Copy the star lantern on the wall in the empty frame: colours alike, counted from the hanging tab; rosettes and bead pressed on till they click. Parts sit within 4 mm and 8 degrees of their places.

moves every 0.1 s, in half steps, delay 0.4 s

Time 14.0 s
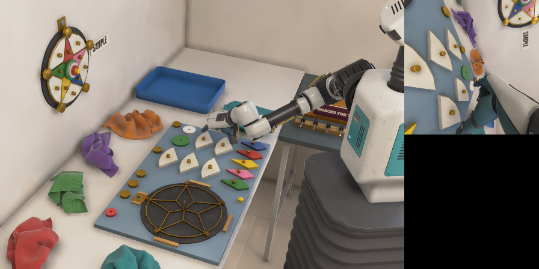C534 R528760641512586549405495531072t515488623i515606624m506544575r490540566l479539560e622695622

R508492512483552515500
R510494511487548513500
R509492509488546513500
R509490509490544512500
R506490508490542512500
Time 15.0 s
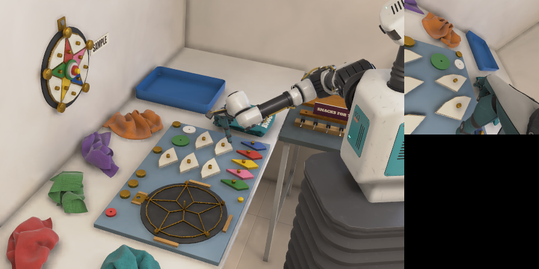C534 R533759645511599508462496592072t515488623i515606624m506544575r490540566l479539560e616690625

R506490504496528506500
R506492504498526505500
R506490504498522505500
R505492502500520504500
R505492502500518504500
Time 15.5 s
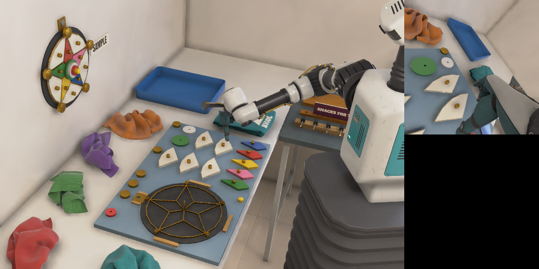C534 R534758646505600502489499599072t515488623i515606624m506544575r490540566l479539560e614689625

R504494500499516503500
R504494503499512503500
R503494501501510502500
R503494501501508502500
hold
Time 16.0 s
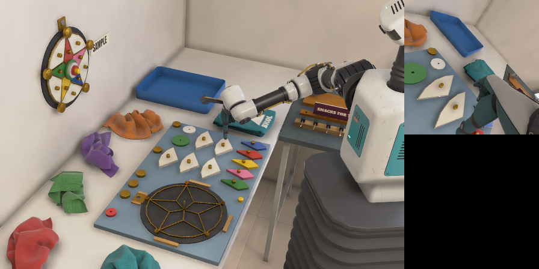C534 R536757647501600500507500600072t515488623i515606624m506544575r490540566l479539560e613688626

hold
hold
hold
hold
R500496496
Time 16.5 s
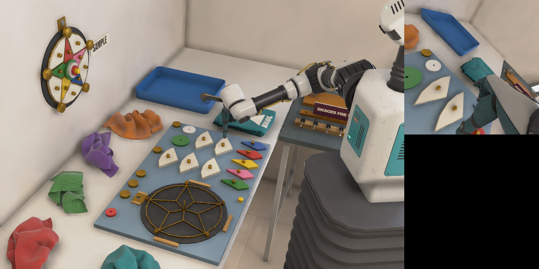C534 R536756648500600500514500599072t515488623i515606624m506544575r490540566l479539560e612687626

R500494496
R500494496
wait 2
R497504495t500505501i500495501
R496514493t500512501i500489501
R495534491t500513501i500487501
R494550492t500511498i500486493
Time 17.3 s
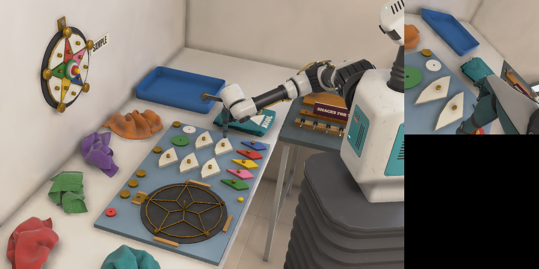C534 R536756648500600500514500599072t515488623i515606624m506544575r490540566l479539560e612687626

R495562491t500510492i500487486
R496562493500500500500t500513484i500488483
R498550496t501510485i501490489
R499532498t501511490i502489496
R501514497t501511496i501495500
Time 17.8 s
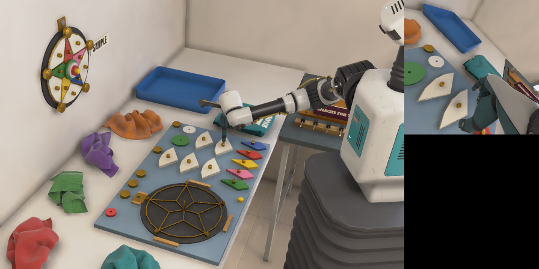C534 R535763646500600500514500599046t515504623i515586621m506544575r490540566l479539560e613699619

Rt501509499i501495500
Rt500502500i500497500
Rt500499500
Rt500499500
Rt500500499i500498499
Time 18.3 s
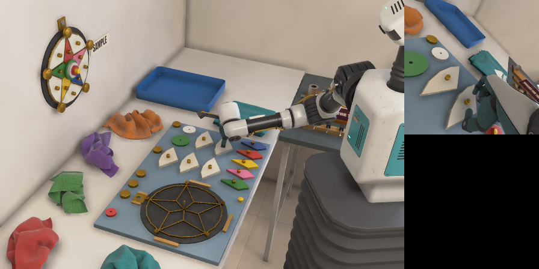C534 R535773646500600500514500599020t517522607i517571608m506544575r490540566l479539560e611710610

R500504500t500503500i500499500
R499516503500498500500t500503499i500497499m500500499r500500499
R499524503t500501500i500501500m500500499r500499500
R500522500t500501500m501500500
R499514498m500500501
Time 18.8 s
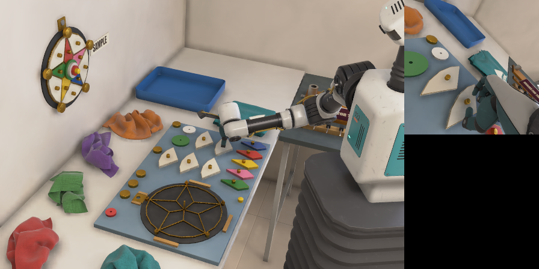C534 R535773646500600500514500599017t517524606i517567607m506544575r490540566l479539560e611711610

R501508497
R499502498r500501500
R499500498
Rt500499500
hold
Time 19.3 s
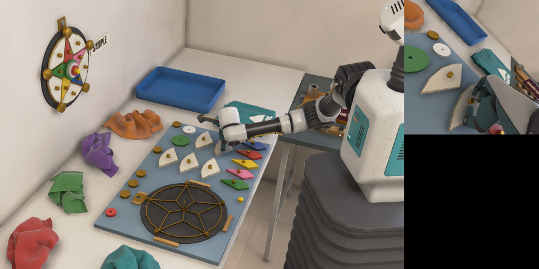C534 R535778646500600500513500599015t517526606i517568607m506544574r490540566l479539560e611713607

Ri500500501
hold
R501498497
R501500497
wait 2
R502498499t500505500i500495500
R502496499500502500500
Ri500495500
Rt501502500i501495500
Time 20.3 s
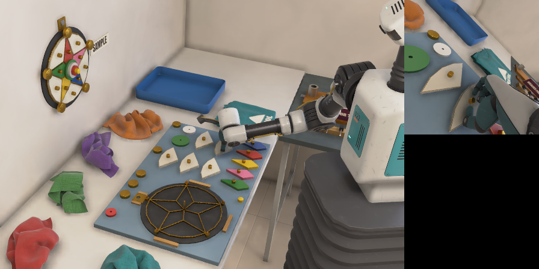C534 R535779646500600500513500599015t517526606i517568608m506544575r490540566l479539560e610714606

Ri501495500
Rt500502500i500495500
Rt500503500i500495500
Rt500504500i501495500
Rt500500499i500499499
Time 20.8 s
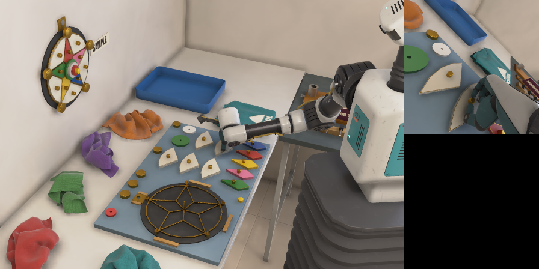C534 R535779647500600500514500599007t517531606i518561608m506543575r490540566l479539560e610714606

R501496497t501503497i501496497m500500498r500500498l500500499
R500488496500498500500t501507496i501493496m500500497r500500497l501500497
R498480492500494500500t501508496i502493496m500500497
R498470483500486500500t500508497i501491496m500500497r500500497l501501497
R498468474500478500500i501491495m500500497r500500497
R496466462501470502500m500500497r500500497l500500498
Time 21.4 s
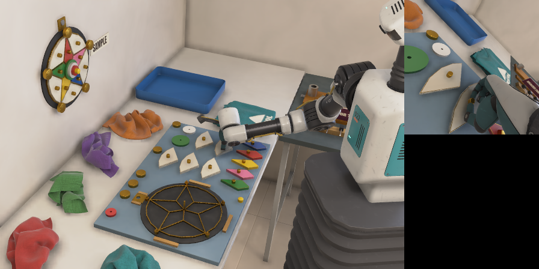C534 R535779647500600500514500599003t518532606i519558608m506544574r490540566l479539559e611714606

R494470454502462504500t501508496i502491495m500500497r500500497l500500498
R492474448502458504500
R492478448501456502500m500500497r500501497l500501498
R493482450499456503500
R493484450499456503500m500500497l500501498
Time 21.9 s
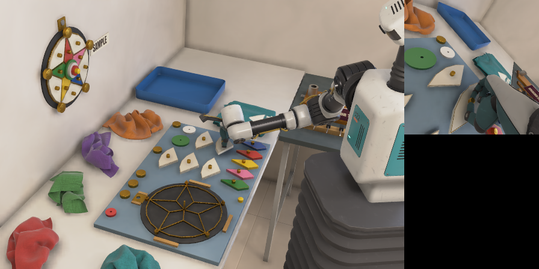C534 R534773642499600500500500600002t518534606i518557608m506544569r490540561l479540555e615710611

R493486450499456503500m500501498r499501498
R492488448499458503500
R492488448499458503500
R492488448499458503500
R492490448497456504500
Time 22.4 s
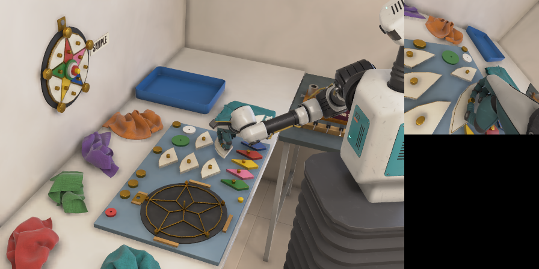C534 R533768630497600500465499594002t518534606i519558608m506544565r491541557l479541552e623704615

R493492450497456504500m500501499r500502499l500501499
R493492450497456504500
R492492448499458503500
R492492448497456504500
R492494448497456504500
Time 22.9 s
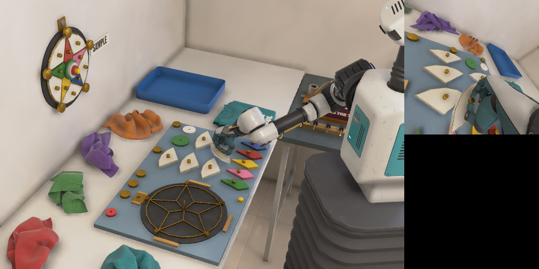C534 R531766618495600498434498575002t518534606i519558608m506545564r490542556l478541551e627699618

R490494449497456504500
R490494449496458502500
R490494449496458502500
R490494449498456501500
R490496449496456502500
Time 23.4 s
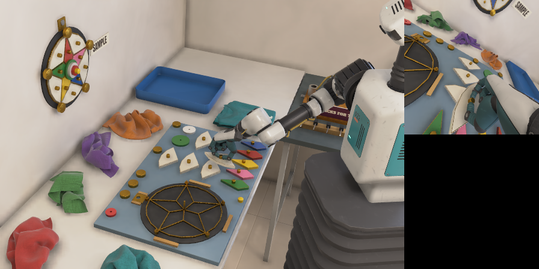C534 R530765607494600495412497547003t518534606i519558608m506546563r490543555l478542550e629694621

R490496449496456502500
R492498448496458502500
R492496448496458502500
R492498448496456502500
R490496449498456501500
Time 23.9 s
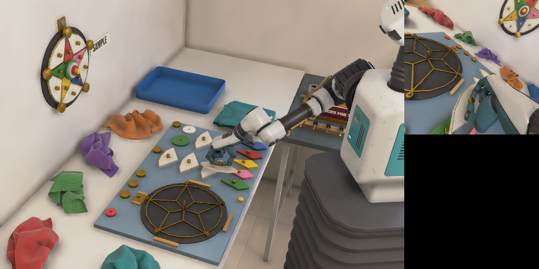C534 R528764595495599491401496512003t518534606i519558608m506546563r490543555l478542550e628695621

R490498449497456499500
R490498449497456499500
R491500451497456499500
R492500448496456500500
R492498448496458500500
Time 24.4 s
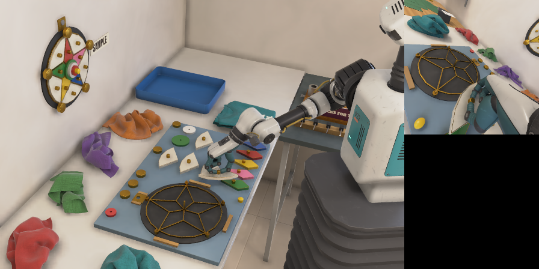C534 R526764583497599487403494477003t518534606i519558608m506546563r490543555l478542550e626699618

R492498448497456499500
R490500449497456499500
R490502449497456499500
R490502449497458499500
R492502448497456499500
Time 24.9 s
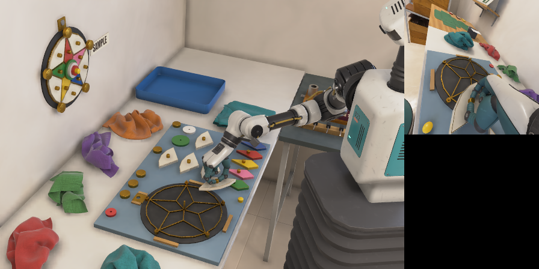C534 R525764571503599484417494444003t518534606i519558608m506546563r490543555l478542550e619708612

R491502446496456497500
R491504446496456497500
R492506448498458496500
R493508450499458498500
R494510456499462498500
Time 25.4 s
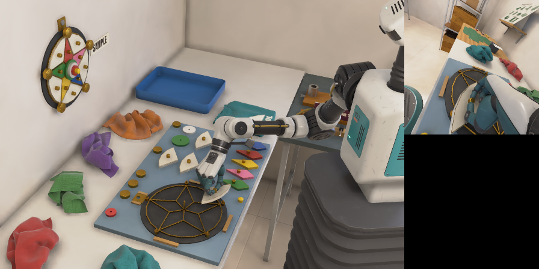C534 R523765559510598485443493418003t518534606i519558608m506546563r490543555l478542550e609720599

R494512462499468498500
R495514473499478498500
R499512480499486498500
R502508490
hold
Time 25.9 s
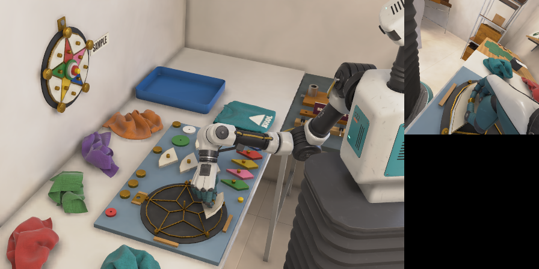C534 R521768547517598487474492404003t518534606i519558608m506546563r490543555l478542550e596727581

R502498499
hold
Rt501507497i501490494
R502504499503502501500
R505516502504508500500
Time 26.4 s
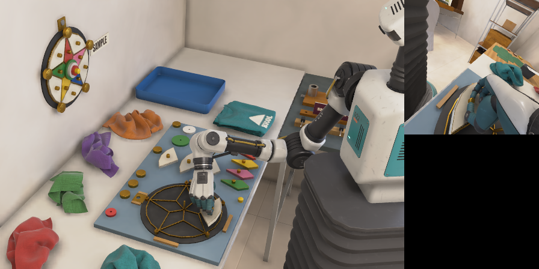C534 R521771543519597488485491401003t518534606i519558608m506546563r490543555l478542550e591728574

R505522502504510500500
R503518501
R496510500502502504500
R490504503503500505500
R490502503504500512500
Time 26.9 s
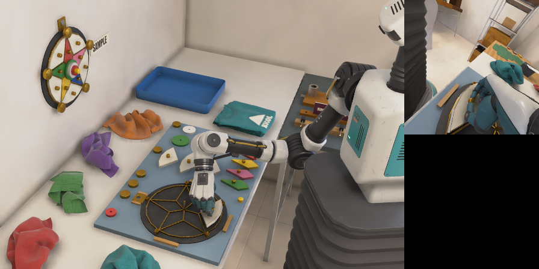C534 R521773544519598490482493402003t518534606i518557608m506546563r490543555l478542550e592729574

R496504500507500519500
R504506498508500525500
R507506496508500525500
R507504496507500519500
R505502497
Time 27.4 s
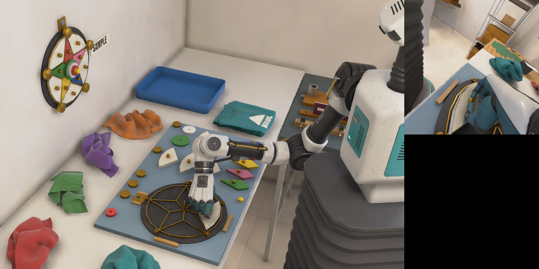C534 R520775544514599491481494402003t518534606i518557608m506546563r490543555l478542550e593729573

R501500497502500504500
R501498497
hold
Rt501506498i502493496
Rt500502499i500497498
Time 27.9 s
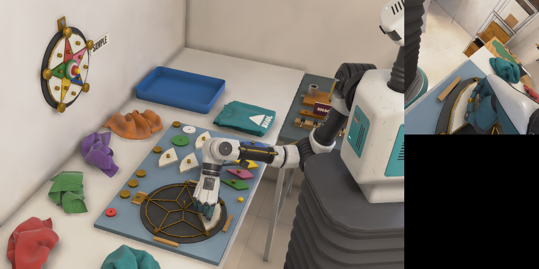C534 R520777544499600497482496402003t518534606i518557608m506546563r490543555l478542550e601731572

R502496499t500499500i500501500
R502494499t500497500i499503500
R502492499t500494501i499505500
R501484497t499492499i498511499m500499505r500498504l500498504
R501474502t499495500i499508500m500499506l500499503
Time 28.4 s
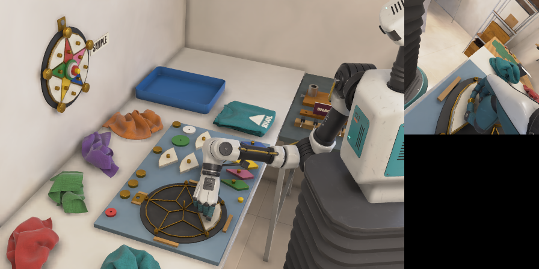C534 R520777544499600497482496402003t518533607i518558608m506546563r490543555l478542550e601731572

R500460518500496500500m500500506r500498506l501498505
R499454543502492499500m500500506r500499503l501499502
R500456580502484499500m500499505l500500502
R501466609502476499500m500499504r500500502l500500502
R501478627502472499500
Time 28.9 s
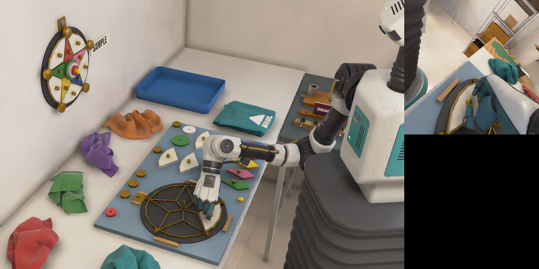C534 R520774545499600497482496402016t517525606i517568608m506544568r490541559l478541553e601731573

R503484631502472499500r500500502
R503492631502474499500r500500502l501500502
R504498632502474499500r500500502
R503506631503472501500r500500502
R503510626503472501500l500500501
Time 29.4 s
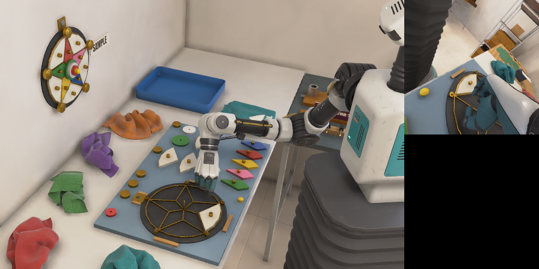C534 R520766568499600498498498400016t517525607i517569608m506544574r490541563l478540557e597721594

R502518611503476501500t500501500
R502522589503482501500
R504526556502488499500
R503524528502492499500
R502514508
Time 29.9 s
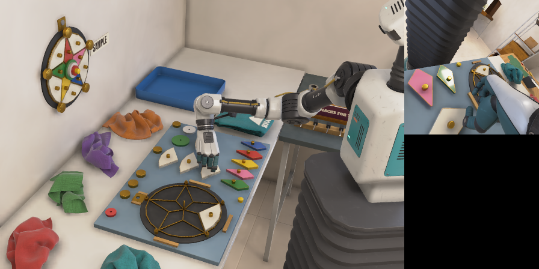C534 R521767599499600499521499402016t517525607i517569608m506544574r490541566l479539559e590709607

hold
hold
hold
hold
hold
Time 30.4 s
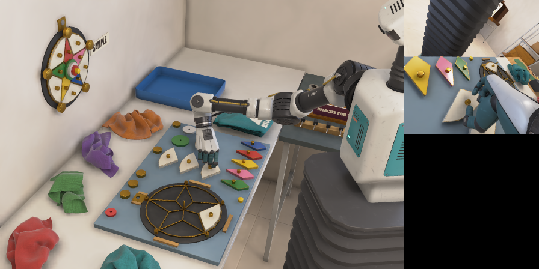C534 R521773610500600499528500404015t517526607i517569608m506544574r490541566l479539560e582707604

hold
R504496498
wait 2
R501496497
hold
R500506496t501504500i501494500
R500522491502500499500
R500530491t500504500i500494500
R501524493i501494500
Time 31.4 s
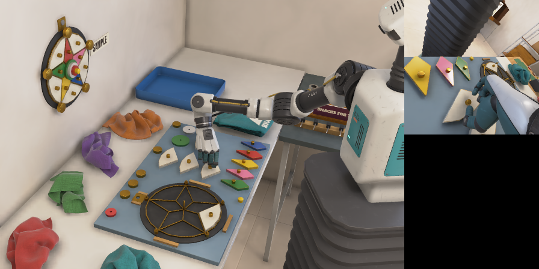C534 R521773610500600500528500404015t517526607i517569608m506544574r490541566l479539560e582707604

R501512497i501494500
Rt500502500i501494500
Rt500503500i500494500
Ri500500499
Rt501502498i501497498
